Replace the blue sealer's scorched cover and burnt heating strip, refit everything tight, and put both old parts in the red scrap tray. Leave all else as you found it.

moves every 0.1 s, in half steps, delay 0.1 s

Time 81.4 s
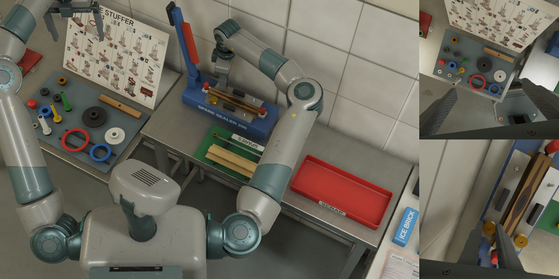C558 R508887551496600502495501400024e565818483 L398815542500600500600500501128e366769465

R499498498507354497500
R499498498507354497500e497512503
R499498498507354497500
R499498498507352497500
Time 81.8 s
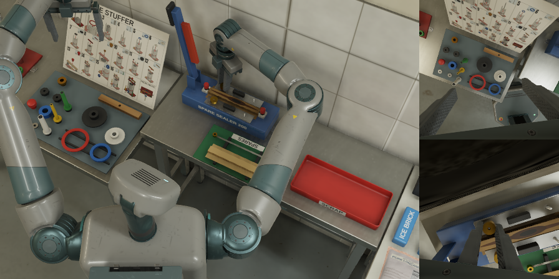C558 R508887551496600501570504428024e565820483 L398815541500600500600500501128e366769465

R499498498507352497500
R499498498507352497500
R499498498507354497500
R499498498506368498500e495510504
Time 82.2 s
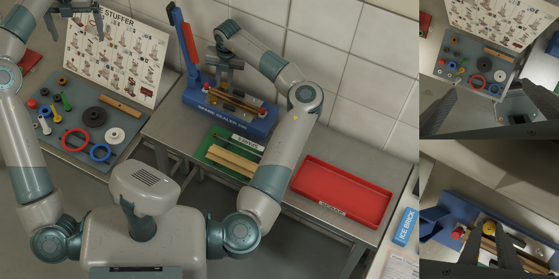C558 R508887551496600502600504502024e565822484 L398815542500600500600500501128e366769465

R499498498504444498500
R499498498500532500510
R499498498496602502509
R499498498494634502500
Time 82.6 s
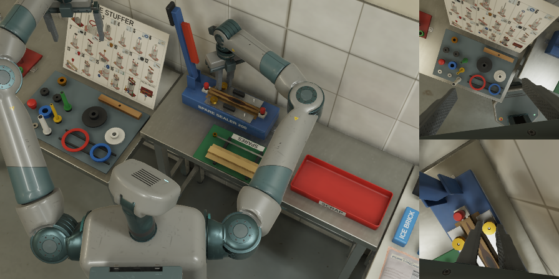C558 R508887551496600502596503527034e565822483 L398815541500600500600500501128e366769465

R499498498495644504500e493490503
R499498498495646504500
R499498498495646504500
R501498497494646502500
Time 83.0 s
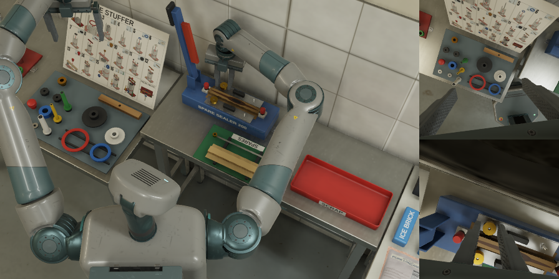C558 R508887551496600502587505451033e565820483 L398815542500600500600500501128e366769465

R499498498494646502500e490488502
R499498498495646504500
R499498498495646504500
R501498497495646504500
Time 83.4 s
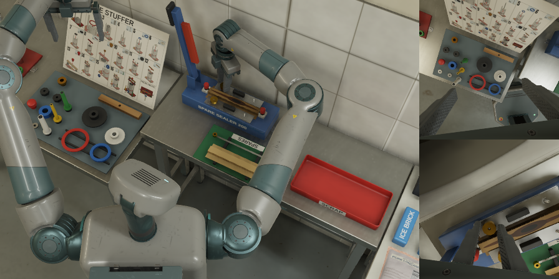C558 R508887551496600502524503403033e565818483 L398815542500600500600500501128e366769465

R501498497493646505500e492486501
R499498498493648505500
R499496498495648504500
R499498498494632502500
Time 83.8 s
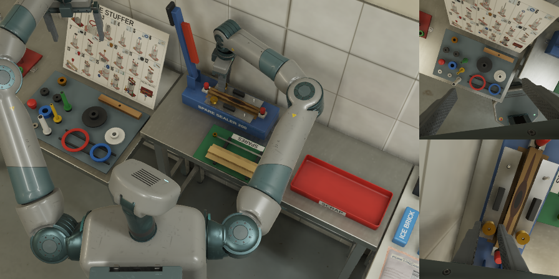C558 R508887551496600502445499416033e564815483 L398815542500600500600500501128e366769465

R499498498498556501500
R499498498502468499483
R499498498506398498500
R499498498506366498500e496514506
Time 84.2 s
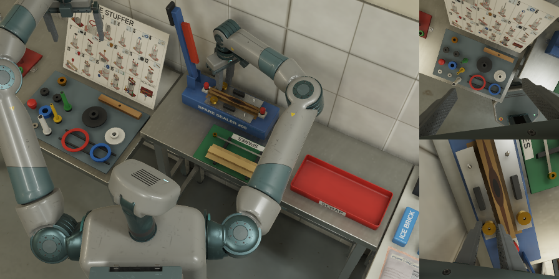C558 R508887551496600502426498433025e564816483 L398815542500600500600500501128e366769465

R501498497507356495500
R501498497507354495500
R499498498507354497500
R499498498507354497500
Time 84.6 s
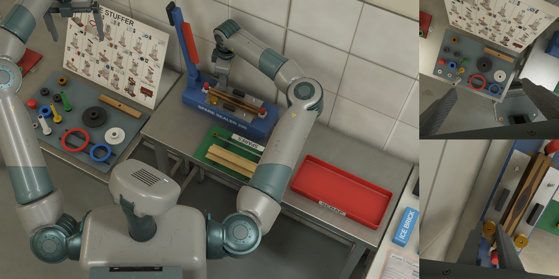C558 R508887551496600502495502400025e564818483 L398815542500600500600500501128e366769465

R499498498506354498500
R499498498507352497500
R499498498507352497500e497510503
R499498498507352497500
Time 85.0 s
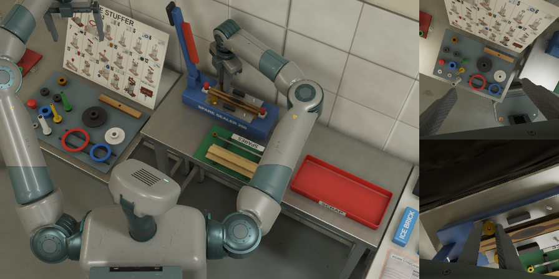C558 R508887551496600502570504428025e565820483 L398815541500600500600500501128e366769465

R499498498506354498500
R499498498506354498500
R499498498505354496500
R499498498507368495500
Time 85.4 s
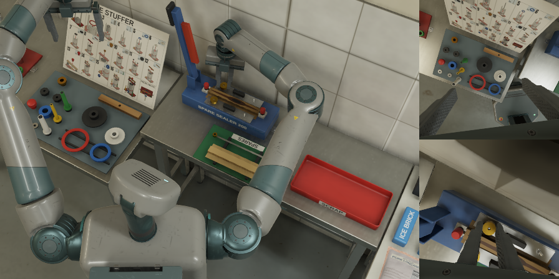C558 R508887551496600502600504502025e565822483 L398815542500600500600500501128e366769465

R499498498504444498500
R499498498500532500510e494496502
R499498498496602502509
R499498498494634502500
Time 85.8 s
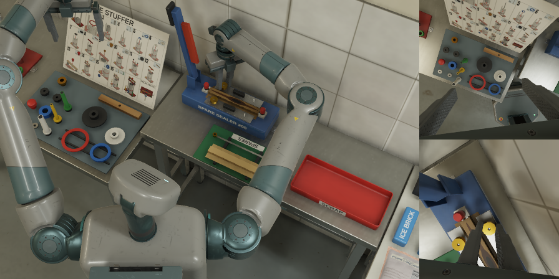C558 R508887551496600502596503527034e565822484 L398815541500600500600500501128e366769465

R499498498495644504500
R499498498495646504500
R501498497495646504500e496488500
R501498497495646504500
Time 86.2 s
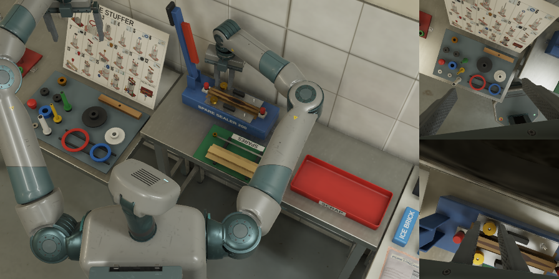C558 R508887551496600502587505451034e565821483 L398815542500600500600500501128e366769465

R501498497494646502500
R498496496495646504500
R499498498493646505500
R499498498495646504500e492488501
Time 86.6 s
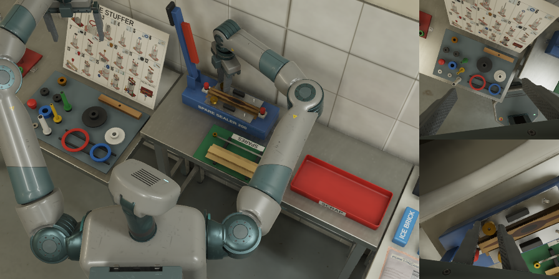C558 R508887551496600502524503403033e565818483 L398815541500600500600500501128e366769465

R499498498493646505500
R499498498494646502500
R499496498495646504500
R501498497494640502500e490486502
